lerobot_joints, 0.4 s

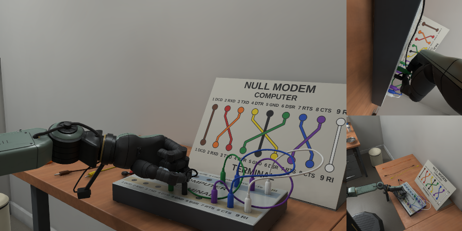R joints 62 -6 98 -65 -32 -11, 195 -544 79, -61 -74 -28, 76 -64 4, 0, tips 19 49 129, 25 64 132, 8 52 81, -14 49 72. Torso joints 695. Base. Camera -465 -399 326, 97 -17 -17, -17 -99 0
{"j1.pos": 62.3, "j2.pos": -5.9, "j3.pos": 97.9, "j4.pos": -64.8, "j5.pos": -32.1, "j6.pos": -11.0, "grip.pos": 0, "thumb_x.pos": 19.3, "thumb_y.pos": 49.0, "thumb_z.pos": 128.7, "index_x.pos": 24.9, "index_y.pos": 63.9, "index_z.pos": 131.8, "middle_x.pos": 8.3, "middle_y.pos": 52.3, "middle_z.pos": 81.4, "ring_x.pos": -13.5, "ring_y.pos": 49.2, "ring_z.pos": 71.9, "t1.pos": 694.6, "forward.pos": 0.0, "left.pos": 0.0, "turn_left.pos": 0.0}

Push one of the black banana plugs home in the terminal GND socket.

{"j1.pos": 61.9, "j2.pos": -6.3, "j3.pos": 99.7, "j4.pos": -62.8, "j5.pos": -33.3, "j6.pos": -13.5, "grip.pos": 0, "thumb_x.pos": 22.8, "thumb_y.pos": 45.6, "thumb_z.pos": 128.7, "index_x.pos": 24.9, "index_y.pos": 67.5, "index_z.pos": 130.3, "middle_x.pos": 8.3, "middle_y.pos": 52.1, "middle_z.pos": 86.6, "ring_x.pos": -13.5, "ring_y.pos": 48.1, "ring_z.pos": 79.0, "t1.pos": 694.5, "forward.pos": 0.0, "left.pos": 0.0, "turn_left.pos": 0.0}
